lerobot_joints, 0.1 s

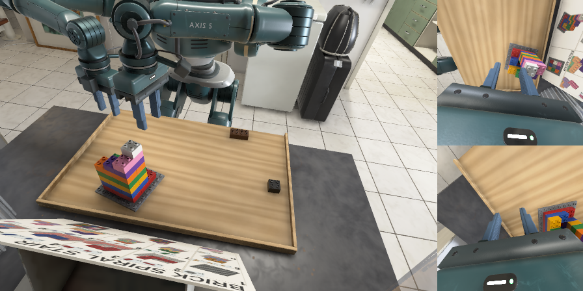R joints 106 38 -102 115 -79 83 -95, 393 -121 131, -1 0 -100, 18 98 0, 41. L joints 109 20 -96 83 108 -93 -37, 488 62 214, 0 1 -100, 99 -17 0, 41. Torso joints 254. Base. Camera 872 296 549, -71 -13 -69, -25 96 8
{"right_j1.pos": 106.2, "right_j2.pos": 37.8, "right_j3.pos": -102.4, "right_j4.pos": 114.9, "right_j5.pos": -79.0, "right_j6.pos": 82.7, "right_j7.pos": -94.8, "right_grip.pos": 37, "left_j1.pos": 109.1, "left_j2.pos": 20.1, "left_j3.pos": -96.4, "left_j4.pos": 83.0, "left_j5.pos": 107.6, "left_j6.pos": -92.8, "left_j7.pos": -37.4, "left_grip.pos": 37, "t1.pos": 254.1, "forward.pos": 0.0, "left.pos": 0.0, "turn_left.pos": 0.0}

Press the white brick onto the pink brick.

{"right_j1.pos": 106.2, "right_j2.pos": 37.8, "right_j3.pos": -102.4, "right_j4.pos": 114.9, "right_j5.pos": -79.0, "right_j6.pos": 82.7, "right_j7.pos": -94.8, "right_grip.pos": 37, "left_j1.pos": 111.2, "left_j2.pos": 25.7, "left_j3.pos": -94.4, "left_j4.pos": 93.8, "left_j5.pos": 109.5, "left_j6.pos": -94.2, "left_j7.pos": -31.7, "left_grip.pos": 37, "t1.pos": 254.1, "forward.pos": 0.0, "left.pos": 0.0, "turn_left.pos": 0.0}
